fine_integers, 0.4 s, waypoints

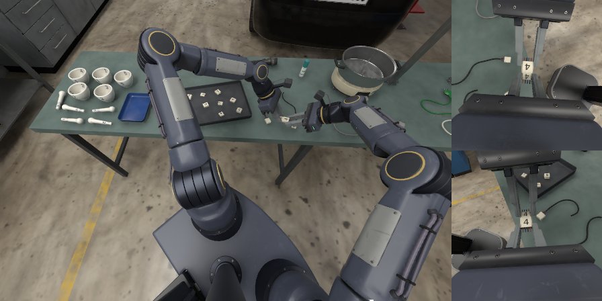R 520 217 113, -30 68 -67, 91 42 2, 24. L 500 258 120, 27 -53 -81, -91 -42 -3, 22. Camera 17 50 716, 31 35 -88, 75 -67 0
51966,21691,11326,-12730,-20193,-5906,2384,50034,25765,12008,22832,-14826,7713,2167

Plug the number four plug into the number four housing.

51944,21669,11324,-12717,-20201,-5894,4084,50061,25805,12004,22849,-14816,7722,0
